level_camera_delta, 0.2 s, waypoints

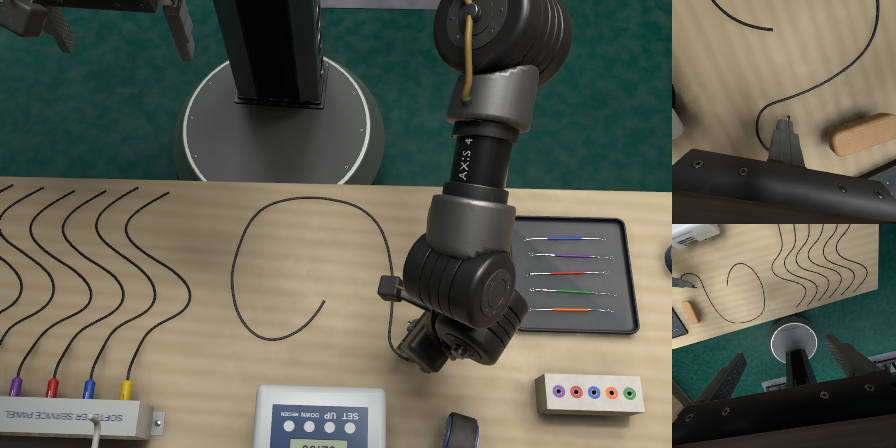R -214 524 408, 0 100 0, -100 0 9, 110. L 97 863 201, -21 96 17, 63 0 78, 0. Camera 1694, -1 93 38, 100 1 0

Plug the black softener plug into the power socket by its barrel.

R500500500 L505505505500500500500
